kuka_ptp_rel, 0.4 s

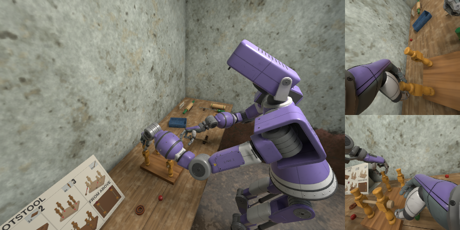R joints 44 38 -44 113 27 -36 74, 497 -13 907, 12 76 -64, 99 -6 11, 41, tips 15 19 124, 23 75 126, 6 75 125, -10 40 66. L joints 73 16 -21 66 37 -69 -47, 692 169 939, 30 23 -93, -61 79 0, 21, tips 16 -27 125, 24 -63 126, 7 -64 126, -10 -40 66. Torso joints 458. Base. Camera 191 734 1583, 41 -77 -50, -89 -45 -4

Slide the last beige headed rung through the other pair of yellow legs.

R: GRIP(41.4)
L: GRIP(3.4)
L: SET_thumb({thumb_x 1.0, thumb_y -10.3, thumb_z -2.8})
L: SET_index({index_x -0.7, index_y 1.6, index_z -0.7})
L: SET_middle({middle_x -0.9, middle_y 3.9, middle_z -1.6})
L: SET_ring({ring_x 0.0, ring_y 0.0, ring_z -2.6})
